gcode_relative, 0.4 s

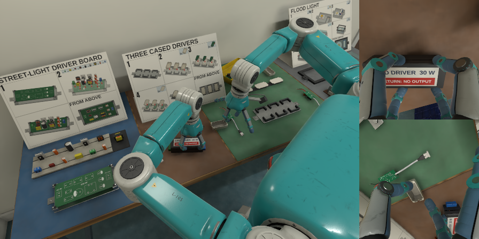R 384 -130 89, 8 0 -100, 17 98 1, 31, tips 0 -22 123, 96 0 109, 0 22 123, -96 0 109. L 446 37 38, -3 -1 -100, -1 -100 1, 62, tips 0 37 122, 38 0 123, 0 -38 123, -39 0 123. Base. Camera 96 412 713, 51 -46 -73, -71 -70 -5

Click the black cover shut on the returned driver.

T1 G91 G1 X0.0 Y0.0 Z0.0 A0.0 B0.0 C0.0 S31.6
T2 G91 G1 X-0.2 Y0.6 Z-11.4 A0.0 B0.0 C0.0 S47.2
T2 M100 (middle) 0.0 -1.0 -0.1
